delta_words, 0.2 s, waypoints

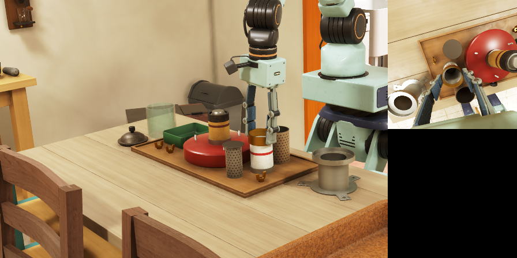R 130 440 1408, -5 100 6, -60 -8 80, 59. Base. Camera 547, -2 29 96, 100 7 0

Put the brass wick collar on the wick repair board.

R down 3 away 1 tipnear 3 tipright 2 close 10 B500500500
